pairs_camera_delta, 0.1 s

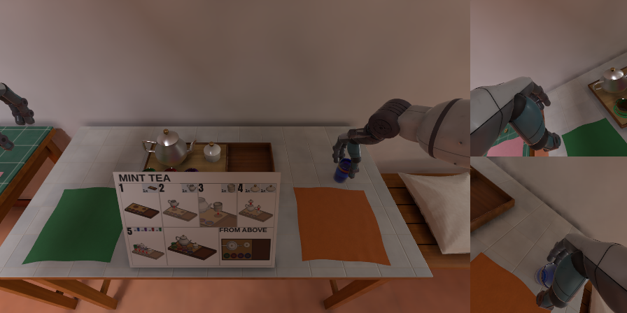R 395 32 829, 3 86 51, -8 -50 86, 76, tips 22 10 153, 30 106 154, 6 106 154. L -537 -65 564, 1 67 74, 13 74 -66, 70, tips 22 -13 154, 30 -103 154, 6 -103 154. Base. Head 0 49. Camera 724, 0 -66 -75

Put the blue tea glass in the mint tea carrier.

R: position x=+0 y=+0 z=+0 grip=-9 thumb thumb_x=+0 thumb_y=+6 thumb_z=+0 index index_x=+0 index_y=-7 index_z=+0 middle middle_x=+0 middle_y=-5 middle_z=+0 | L: position x=+0 y=+0 z=+0 thumb thumb_x=+0 thumb_y=+0 thumb_z=+0 index index_x=+0 index_y=+1 index_z=+0 middle middle_x=+0 middle_y=+0 middle_z=+0 | base forward=+0 left=+0 turn_left=+0.0
